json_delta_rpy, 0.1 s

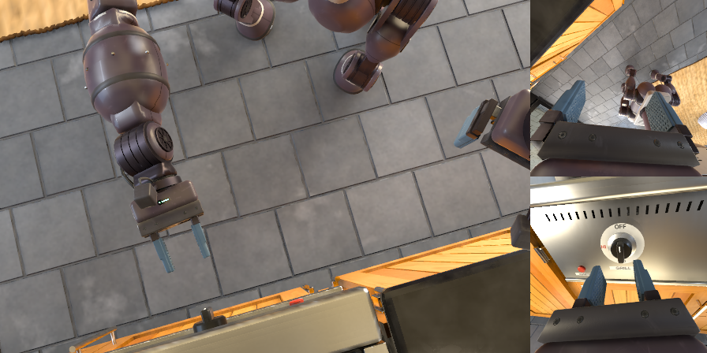R 805 96 790, 62 79 -4, 79 -61 10, 44. L 513 376 1004, 0 0 -100, 0 -100 0, 94. Camera 752 186 1605, -13 -6 -99, -49 87 1

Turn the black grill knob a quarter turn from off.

{"right": {"position": {"x": 2.4, "y": 2.7, "z": -2.8}, "rotation": {"roll": 1.5, "pitch": 0.4, "yaw": -1.3}}, "left": {"position": {"x": 0.0, "y": 0.1, "z": 0.0}}}
